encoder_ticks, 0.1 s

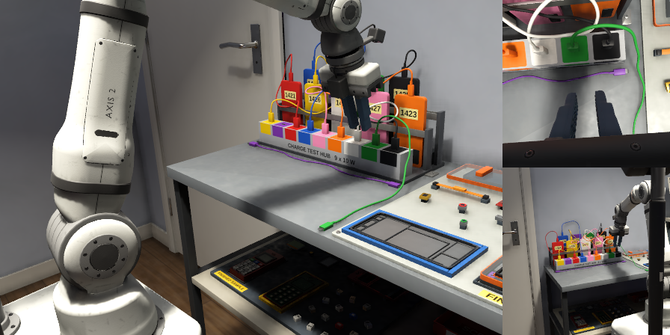R joints 12 11 101 3 51 -9, 585 -101 908, 30 -2 -95, -8 -100 0, 20. Torso joints 266. Base. Camera -181 -621 1152, 63 70 -34, 72 -69 -7
2183,2168,3198,2082,2628,1949,20,266,0,0,2048

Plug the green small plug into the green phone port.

2197,2193,3159,2068,2755,1949,20,266,0,0,2048
